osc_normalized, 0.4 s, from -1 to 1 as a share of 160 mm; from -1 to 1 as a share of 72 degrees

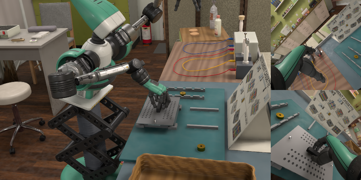R 459 -159 73, 0 0 -100, 98 18 0, 24, tips 15 27 124, 24 66 125, 6 66 126, -10 42 61, -22 40 56. L 480 280 409, 0 0 -100, -100 0 0, 96, tips 15 12 123, 21 -106 124, 4 -106 125, -13 -107 122, -28 -104 102. Base. Camera 893 -1366 765, -37 82 -43, 92 38 -8

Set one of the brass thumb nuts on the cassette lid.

[0.048, 0.221, 0.140, -0.003, -0.003, 0.019, 0.18, 0.000, -0.050, 0.000, 0.000, 0.054, 0.000, 0.000, 0.049, 0.000, 0.001, -0.004, 0.017, -0.004, 0.002, 0.007, 0.000, 0.000, 0.000, 0.000, 0.000, 0.000, -1.00, 0.000, 0.000, 0.000, 0.000, 0.000, 0.000, 0.000, 0.000, 0.000, 0.000, 0.000, 0.000, 0.000, 0.000, 0.000, 0.000, 0.000, 0.000]
